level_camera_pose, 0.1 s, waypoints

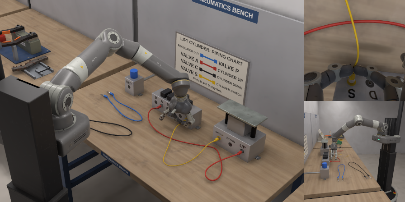R 151 1353 1874, 6 98 16, -78 -5 62, 0, tips 0 -15 159, 30 107 170, 0 8 161, -30 107 170. Base. Camera 1401, 0 54 84, 100 0 0
R538838719506598516422495562000t500500500i500500500m500500500r500500500 B500500500

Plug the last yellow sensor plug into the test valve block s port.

R539837722507598518422495562000t500511493i500499500m500484490r500499501 B500500501
